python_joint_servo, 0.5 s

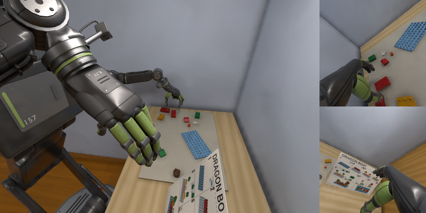R joints 106 27 -72 106 -106 103 -105, 463 -58 438, 0 0 -100, 100 0 0, 96, tips 15 -12 123, 21 106 124, 4 106 125, -13 107 122, -28 104 102. L joints -30 49 43 96 59 -61 -4, 323 612 98, 0 -1 -100, -95 -32 1, 68, tips 15 -5 124, 24 -86 125, 6 -90 125, -10 -40 66, -21 -39 60. Torso joints 444. Base. Camera 611 -230 648, -35 77 -54, 91 41 -1
right.servo_j([1.856, 0.474, -1.257, 1.856, -1.841, 1.791, -1.839])
right.gripper.move(0.096)
right.move_thumb(0.015, -0.012, 0.123)
right.move_index(0.021, 0.106, 0.124)
right.move_middle(0.004, 0.106, 0.125)
right.move_ring(-0.013, 0.107, 0.122)
right.move_little(-0.028, 0.104, 0.102)
left.servo_j([-0.528, 0.864, 0.758, 1.667, 1.034, -1.070, -0.067])
left.gripper.move(0.068)
left.move_thumb(0.015, -0.005, 0.124)
left.move_index(0.024, -0.086, 0.125)
left.move_middle(0.006, -0.090, 0.125)
left.move_ring(-0.010, -0.040, 0.066)
left.move_little(-0.021, -0.039, 0.060)
torso.move(0.444)
base.move(0.000, 0.000, 0.000)

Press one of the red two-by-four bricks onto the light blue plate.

left.servo_j([-0.499, 0.830, 0.688, 1.609, 1.013, -0.994, -0.106])
left.gripper.move(0.044)
left.move_thumb(0.015, -0.017, 0.124)
left.move_index(0.024, -0.076, 0.125)
left.move_middle(0.006, -0.076, 0.125)
